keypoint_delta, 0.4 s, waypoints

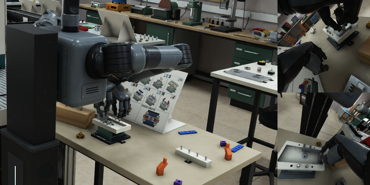R -108 639 1742, 7 99 -15, -90 0 -44, 0, tips 17 35 123, 24 56 125, 6 45 63, -14 43 57. L -41 682 1859, 0 100 0, -66 0 76, 19, tips 17 -29 123, 25 -64 125, 6 -64 125, -13 -41 67. Base. Camera 734, 2 29 96, 100 -8 0

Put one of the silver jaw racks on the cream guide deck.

R505507507493499489493497489t504514496i499484493m500500500r500500500 L500500500497500503503500496t500500500i500499500m500500500r500500500 B500500500
